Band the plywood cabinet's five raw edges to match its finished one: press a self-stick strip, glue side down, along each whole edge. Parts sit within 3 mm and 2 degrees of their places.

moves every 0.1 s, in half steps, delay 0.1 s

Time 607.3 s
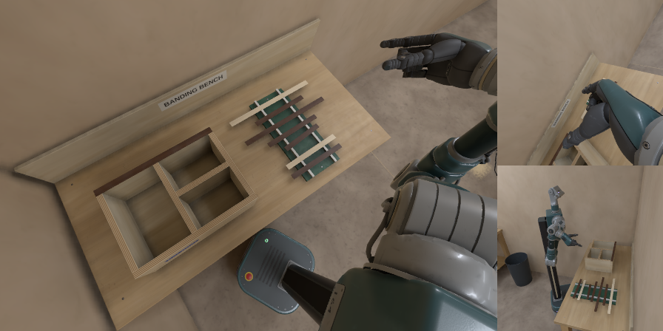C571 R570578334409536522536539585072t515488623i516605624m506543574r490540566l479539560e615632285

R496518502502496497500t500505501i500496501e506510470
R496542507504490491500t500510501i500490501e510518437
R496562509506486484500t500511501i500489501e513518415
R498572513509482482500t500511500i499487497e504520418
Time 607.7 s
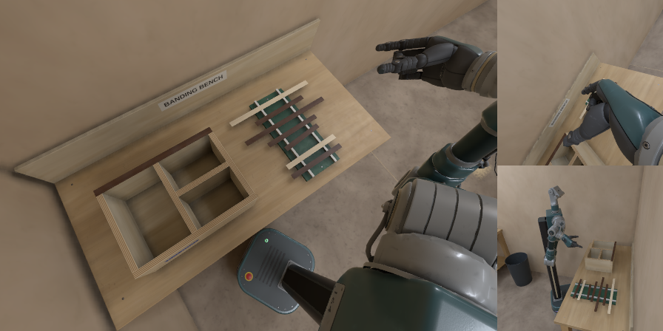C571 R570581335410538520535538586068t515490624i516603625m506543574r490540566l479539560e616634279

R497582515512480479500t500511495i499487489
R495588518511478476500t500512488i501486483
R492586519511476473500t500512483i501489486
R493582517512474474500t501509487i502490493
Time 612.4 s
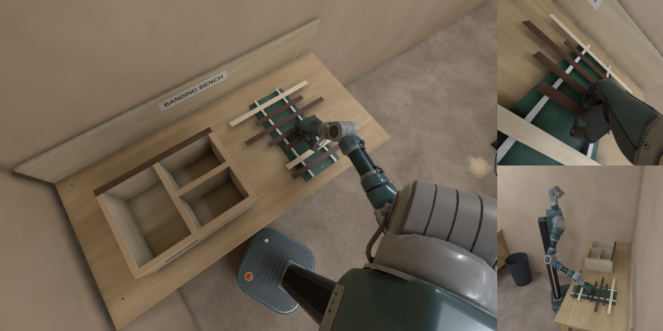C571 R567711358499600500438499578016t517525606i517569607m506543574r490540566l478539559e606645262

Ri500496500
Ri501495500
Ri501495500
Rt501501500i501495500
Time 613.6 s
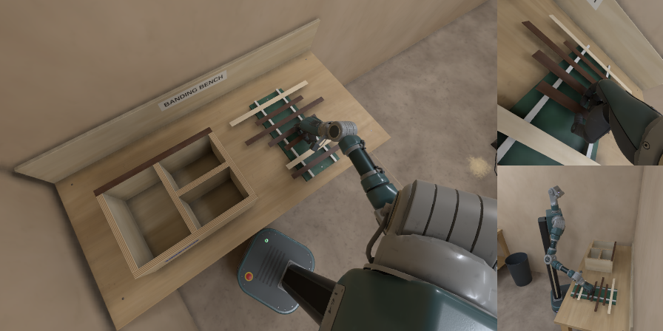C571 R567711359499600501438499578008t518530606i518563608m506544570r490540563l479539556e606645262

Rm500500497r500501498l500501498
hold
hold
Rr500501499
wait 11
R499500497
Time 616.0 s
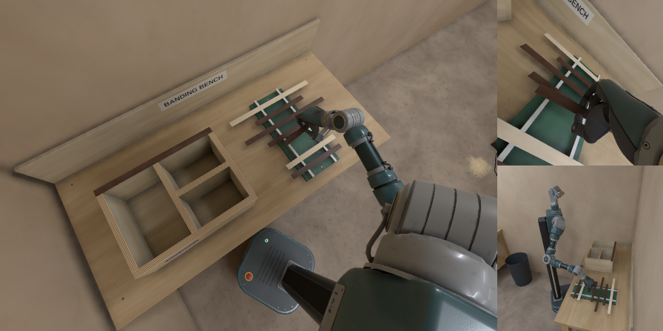C571 R564695359500600500438500578008t517530607i518562608m506544566r490542559l478541554e610643263

R433412506r499501498l500500498
R423420504500502500500
R415428498t501503498i501496498
R409436492m500500501r500499501l501500501
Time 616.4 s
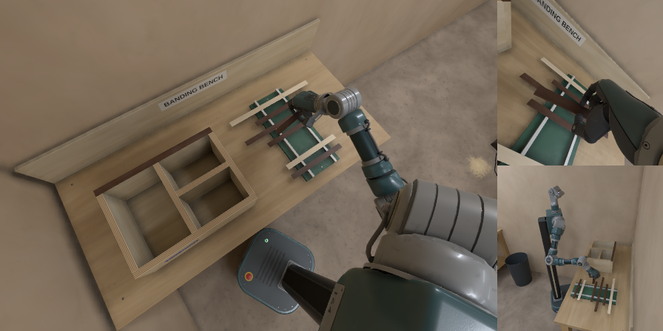C571 R550673360500600500439500579008t517531607i518562608m506545564r490543556l478541551e606644271

R405444487497502501500
R401452480
R398458473
R398464466t500505497i500495498r500501500
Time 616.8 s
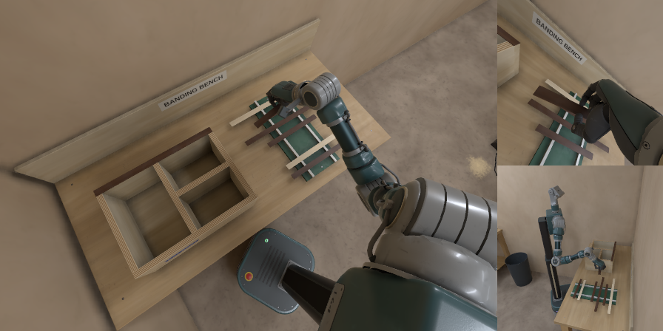C571 R532662359500600499440500580008t517530607i518562608m506545564r490542557l479541552e595646281

R401472458502502501500
R403478450m500500499r500501499l500500499
R406482442499502502500
R411488436
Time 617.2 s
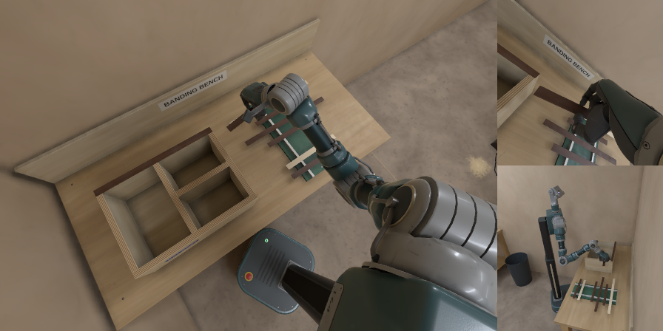C571 R511655351500600500441500581008t517531607i518562608m506545564r490543557l479541552e581648287

R414494431
R420498422500502500500
R424504419
R431512413
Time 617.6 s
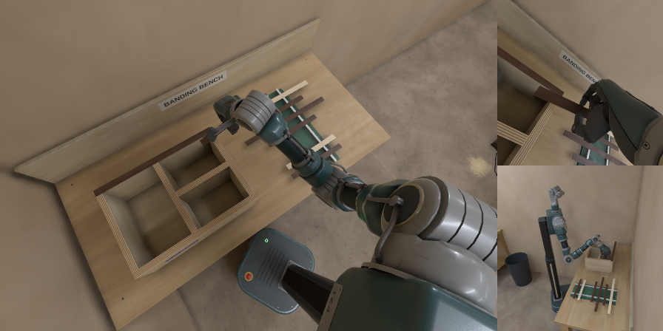C571 R489654335500600499443501582008t517531607i518562608m506545564r490543557l478541551e566651285

R437518410e469506475
R447528410499502502500e485504483
R457538414e495502489
R468548426e504502493
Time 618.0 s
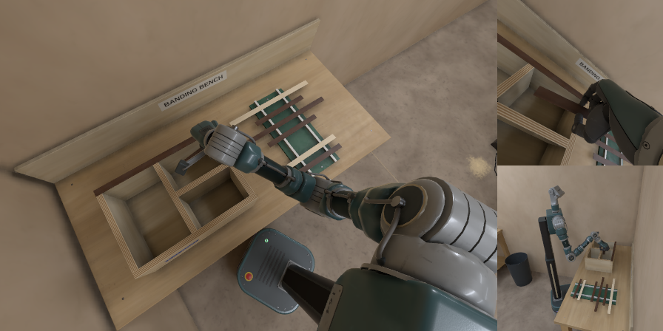C571 R476657319500600500443501582008t517531607i518562608m506545564r490543557l478541551e559652279

R478552442e509504487
R488548463
R496538481
R500522493
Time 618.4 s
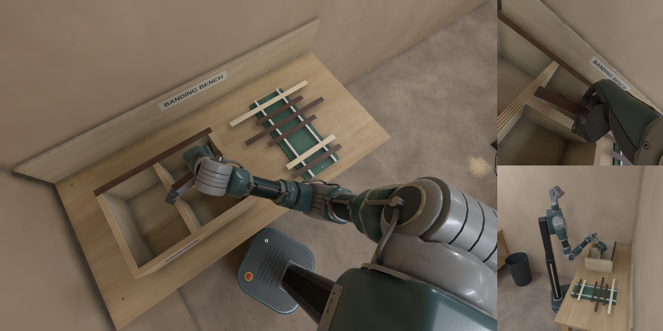C571 R470669305500600499444501583008t517531607i518562608m506545564r490543557l478541551e560653276

hold
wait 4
R502498497
hold
hold
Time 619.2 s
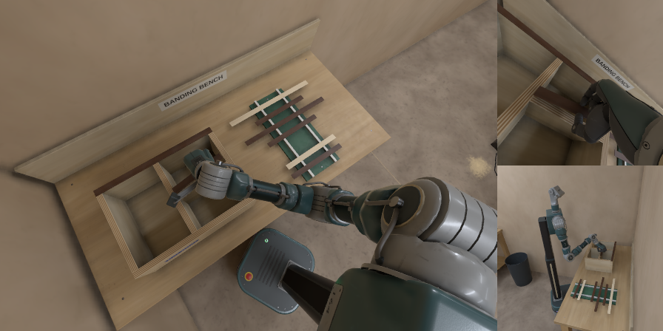C571 R469672304500600499444501583008t517531607i518562608m506545564r490543557l478541551e561653274

hold
R506502494498502503500
R509502494496504507500
R510502492494504508500
R510502492494504508500
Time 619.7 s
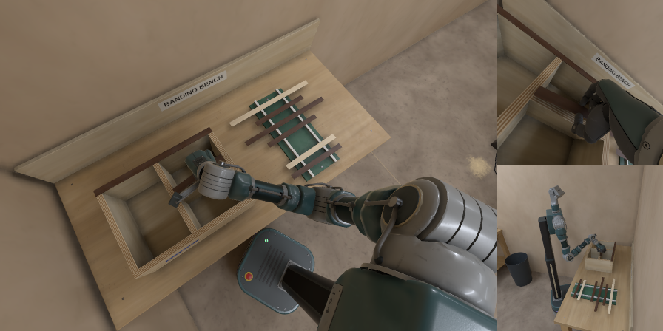C571 R470672304498600497445501584008t517531607i518562608m506545564r490543557l478541551e563654273

R509504494494504508500
R509504494496504509500
R509504494496504509500e523498501
R510506492496502507500e522496510
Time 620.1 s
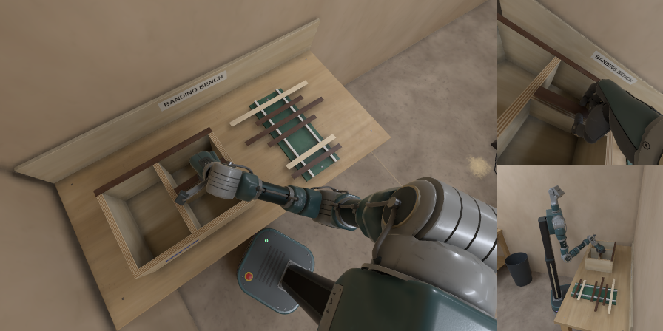C571 R472673303492599494447501585008t517531607i518562608m506545564r490543557l478541551e567654271

R507512493e517498507
R504514493499500502500e512500501
R503510495
R502506497
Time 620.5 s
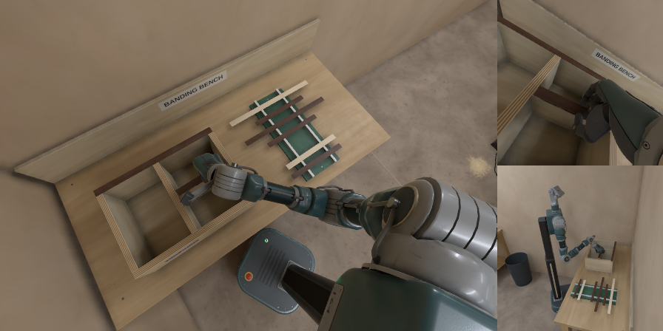C571 R473675302488599492448501586008t517531607i518562608m506545564r490543557l478541551e571654272

hold
hold
hold
R499502497t500503498i500497499
R497504498500502500500t501500500i500499500
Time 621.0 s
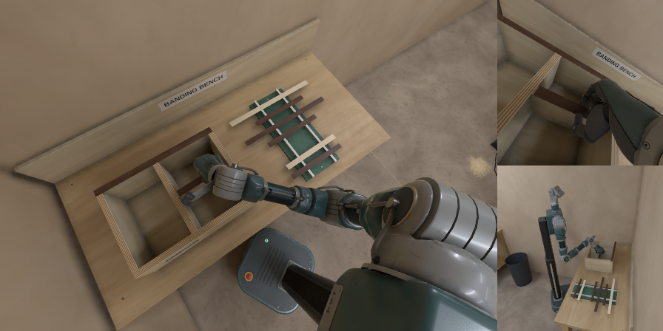C571 R473676302488599491448501586008t517531607i518562608m506545564r490543557l478541551e572654272

R498504496t500499500i500501500
R499502497t500498500i500502500
R501502498t500497500i500503500
Rt499496500i499505500m500500502r500499501l500499501
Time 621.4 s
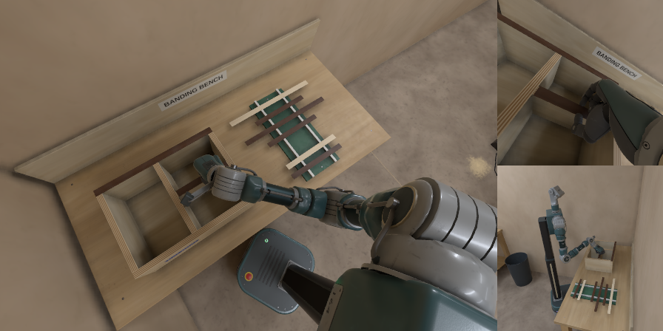C571 R473677301488599491449501586009t517530607i518563608m506545564r490543557l478541551e571654271

Rt500496500i499505500m500499505r500498503l500499504
Rm500498507r500499503l500499503
Rm500499507r500499507l501499506
Rm500500505l501499504
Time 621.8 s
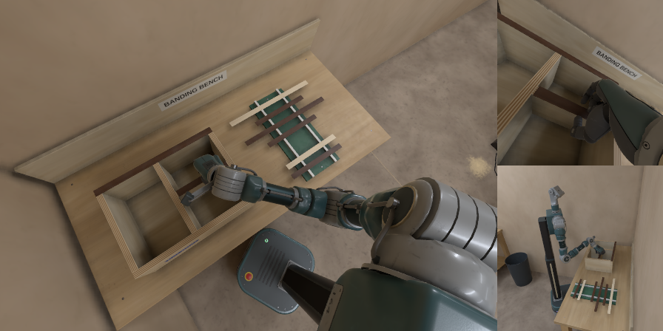C571 R473678302488599491449501586016t517525607i517569608m506544568r490541559l478540554e571654271

Rm500501503r500499505l501499504
R502492497m500500502r500500502
R501482498
R502472511502500501500r500500501l500500501
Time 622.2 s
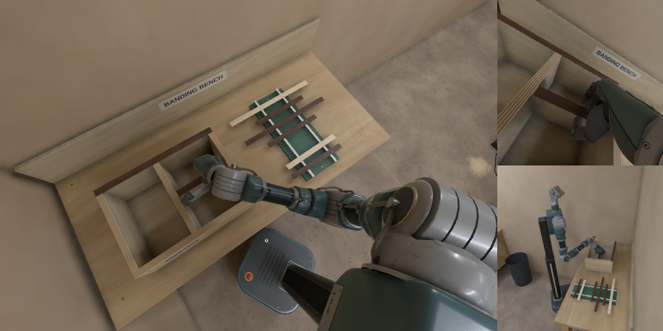C571 R473677302488599491449501586017t517525607i517569608m506544573r490541565l479539559e571654271

R507466526502500504500
R517468547506500509500
R525472567513500513500
R535480581519498518500
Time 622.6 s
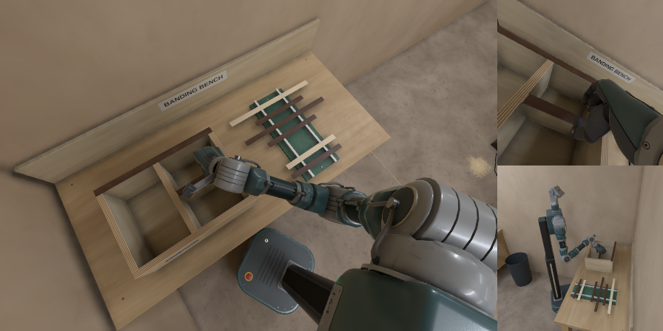C571 R474670308484599494449497586017t517525607i517569608m506543574r490541566l479539560e573653275

R541484590524498521500
R550490591527500521500
R553494590531502518500e580472510
R556500585535502516500e572474500
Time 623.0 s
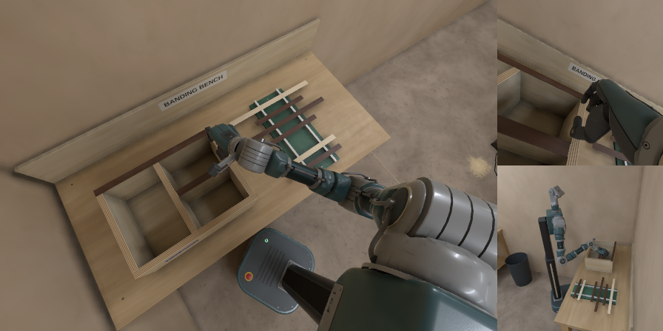C571 R483667328471595510450476583017t517525607i517569608m506543574r490541566l479539560e588649280

R558504582536502512500
R562506580534504506500
R565508579531504501500
R569514577522504493500
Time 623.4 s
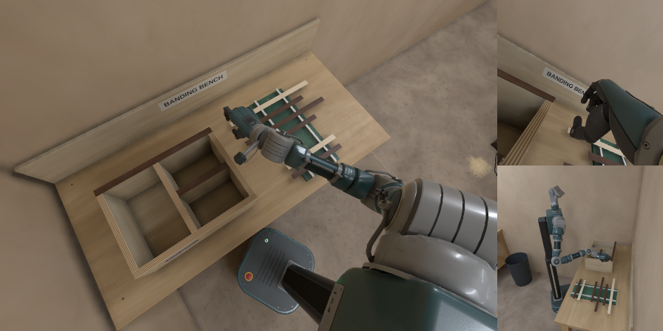C571 R495667348463587534454452575017t517525607i517569608m506543574r490541566l479539560e601644279

R572516576513504484500
R573520575500504478500e541448565
R574524573488504475500
R576532570479504474500
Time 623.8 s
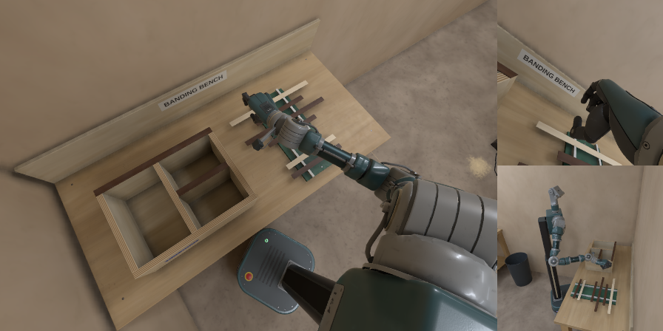C571 R511670365473586542451449571017t517525607i517569608m506543574r490541566l479539560e609637285

R576540563474502473500
R576548555471502476500
R573558549470500480500
R565572539469500484500
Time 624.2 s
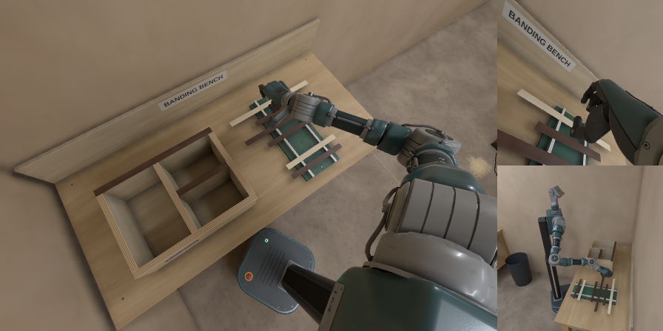C571 R527679379490596526445473579017t517525607i517569608m506543574r490541566l479539560e615619304

R555580529470500487500
R537576520475500491500
R524570511483500493500
R511556502
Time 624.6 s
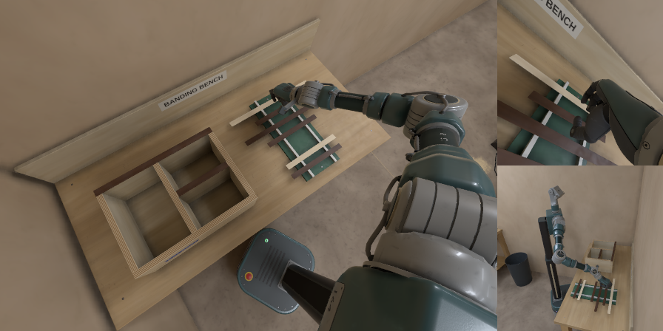C571 R539694386499600507443494582017t517525607i517569608m506543574r490541566l479539560e610607318

R503542495497500501500
R500522493
hold
hold
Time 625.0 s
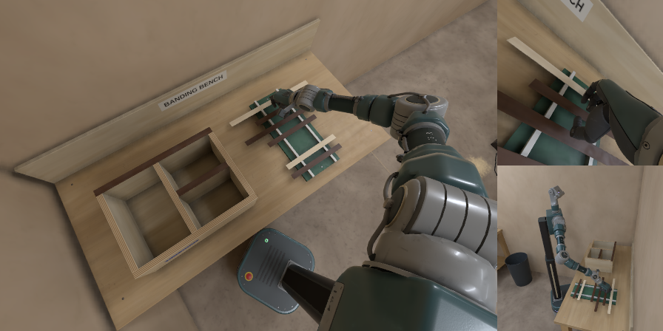C571 R541705387500600500443500582017t517525607i517569608m506543574r490541566l479539560e605611318

R501498496
R499500497
R496510499
R491518499
R491520499
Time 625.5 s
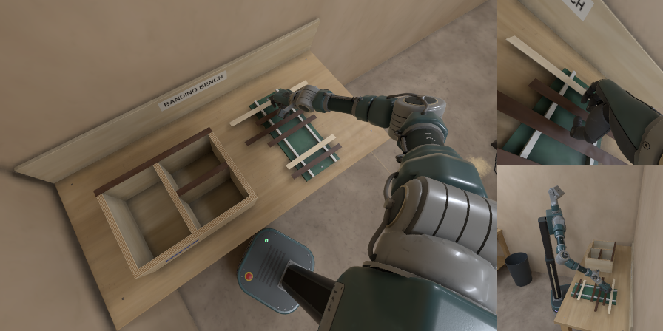C571 R541706387500600500443500582017t517525607i517569608m506543574r490541566l479539560e604612318

R495518497
R501510496
hold
hold
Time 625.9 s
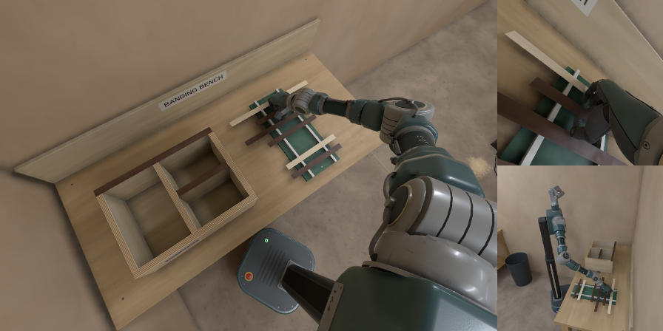C571 R540710388500600500443500582017t517525607i517569608m506543574r490541566l479539560e601615318

hold
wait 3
R500498493
Rt500500499
hold
